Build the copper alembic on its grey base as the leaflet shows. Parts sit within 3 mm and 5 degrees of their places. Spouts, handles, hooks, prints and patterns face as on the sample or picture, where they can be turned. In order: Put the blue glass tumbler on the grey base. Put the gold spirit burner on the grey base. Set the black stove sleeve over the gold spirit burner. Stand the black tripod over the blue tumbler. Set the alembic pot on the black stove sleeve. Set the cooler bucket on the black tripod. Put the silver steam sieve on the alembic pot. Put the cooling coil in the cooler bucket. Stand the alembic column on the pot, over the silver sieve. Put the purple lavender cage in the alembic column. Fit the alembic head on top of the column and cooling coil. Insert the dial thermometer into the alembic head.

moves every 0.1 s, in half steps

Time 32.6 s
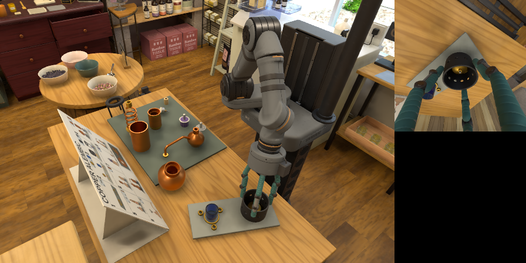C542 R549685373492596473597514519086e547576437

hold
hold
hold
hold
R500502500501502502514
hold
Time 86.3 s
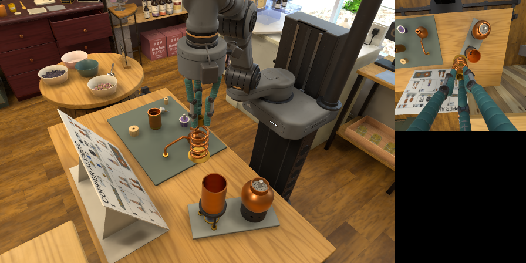C542 R505606380500600499596500473021e528562426

R562500422500474500500
R542530448501482502500e527506470
R519554477501490502500e510502514
R505554497e495500530
R501540502
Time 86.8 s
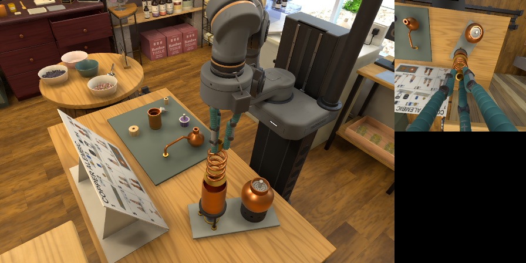C542 R515615368499600501599501487021e533564418

R500522500498502499500
R502506499
hold
hold
hold
hold
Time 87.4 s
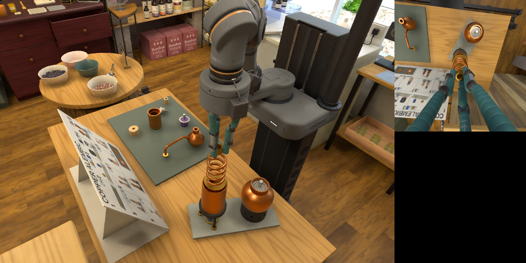C542 R515618367499600500599501487021e533564420

R498506501
R499512502500498500500
R499514502
R500516500
R502526499
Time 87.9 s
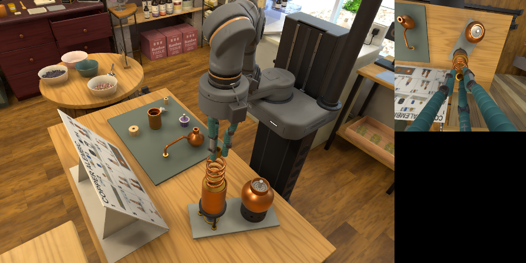C542 R514621367499600500599501487021e532564422

R501534502
R501538502
R501540502
R500542500
R500540500
